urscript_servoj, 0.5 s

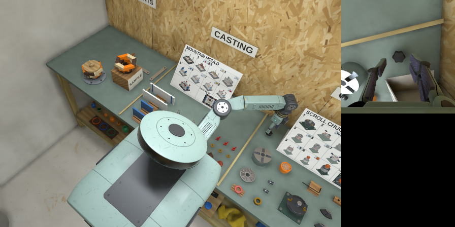R joints -7 110 97 59 69 94 -129, 815 -256 71, 0 0 -100, 98 -22 0, 58. Torso joints 605. Base. Camera -251 -236 1318, 49 33 -81, 61 -79 5
servoj([-0.1181, 1.9136, 1.7016, 1.0342, 1.2100, 1.6390, -2.2529])
rq_move(131)
set_torso([0.605])
set_base([0.000, 0.000, 0.0000])

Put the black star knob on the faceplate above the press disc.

servoj([-0.1342, 1.8956, 1.7096, 1.0668, 1.2206, 1.6065, -2.2642])
set_base([0.000, 0.000, -0.0001])
